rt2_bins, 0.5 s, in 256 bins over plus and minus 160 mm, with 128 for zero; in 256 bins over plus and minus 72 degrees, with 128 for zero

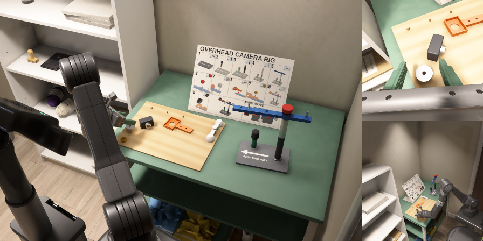R 507 400 77, 75 -16 -64, -21 -98 0, 60. Camera -343 -483 1143, 60 43 -67, 56 -83 -3

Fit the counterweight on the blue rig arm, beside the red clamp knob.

0 129 127 107 128 128 129 116
